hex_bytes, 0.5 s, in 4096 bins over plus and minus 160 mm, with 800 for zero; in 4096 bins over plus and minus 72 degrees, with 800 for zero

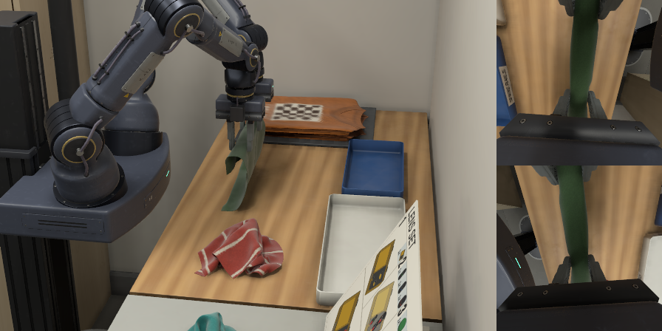R -28 744 1761, -1 100 0, 98 1 -19, 33. L -3 744 1893, 0 100 0, -98 0 19, 33. Base. Camera 893, -1 41 91, 100 1 0

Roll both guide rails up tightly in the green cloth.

813B27C43800800800CB77F94D9C42800800800CA8800800800
